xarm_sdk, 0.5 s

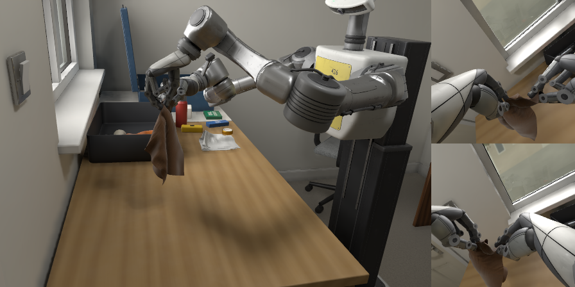R 679 66 275, 31 84 -45, 94 -35 0, 0, tips 18 45 134, 27 54 136, 7 51 134, -11 47 60. L 700 139 302, 0 0 -100, -100 9 0, 0, tips 18 -46 132, 25 -62 135, 7 -59 135, -11 -46 60. Base. Camera 791 1065 551, -24 -90 -36, -97 23 5
right.set_servo_cartesian([679.2, 66.1, 274.5, -179.6, -63.4, 69.2])
right.set_gripper_position(0)
right.move_thumb(17.7, 45.4, 134.3)
right.move_index(27.4, 54.0, 135.7)
right.move_middle(6.8, 51.0, 134.3)
right.move_ring(-10.6, 46.8, 60.3)
left.set_servo_cartesian([700.0, 139.3, 302.4, 179.9, 0.3, -95.4])
left.set_gripper_position(0)
left.move_thumb(17.9, -45.7, 132.4)
left.move_index(25.1, -61.7, 135.3)
left.move_middle(7.1, -58.9, 135.0)
left.move_ring(-10.7, -46.2, 60.1)
base.move(0.0, 0.0, 0.0)

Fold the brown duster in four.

right.set_servo_cartesian([680.0, 61.9, 283.3, -179.4, -62.3, 69.8])
right.set_gripper_position(2)
right.move_thumb(20.6, 74.1, 120.5)
right.move_index(20.8, 38.3, 128.6)
right.move_middle(4.9, 39.6, 127.4)
right.move_ring(-10.6, 46.3, 60.2)
left.set_servo_cartesian([700.0, 139.5, 302.5, 179.9, 0.3, -95.4])
left.move_thumb(20.0, -68.0, 122.2)
left.move_index(22.6, -47.2, 129.3)
left.move_middle(5.8, -46.7, 128.5)
left.move_ring(-10.7, -46.3, 60.0)
